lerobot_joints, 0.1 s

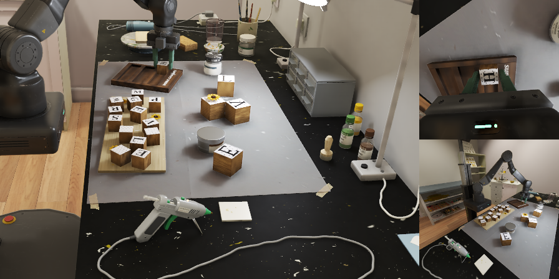R joints -46 54 75 0 52 157, 503 365 42, 0 0 -100, 93 -36 0, 46. Torso joints 416. Base. Camera 371 -1443 764, 15 86 -49, 99 -15 5
{"j1.pos": -46.0, "j2.pos": 53.8, "j3.pos": 74.5, "j4.pos": 0.1, "j5.pos": 51.7, "j6.pos": 157.3, "grip.pos": 42, "t1.pos": 415.6, "forward.pos": 0.0, "left.pos": 0.0, "turn_left.pos": 0.0}

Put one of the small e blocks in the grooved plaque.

{"j1.pos": -46.0, "j2.pos": 53.3, "j3.pos": 74.5, "j4.pos": 0.1, "j5.pos": 52.3, "j6.pos": 157.3, "grip.pos": 47, "t1.pos": 415.8, "forward.pos": -0.2, "left.pos": 0.2, "turn_left.pos": 0.0}
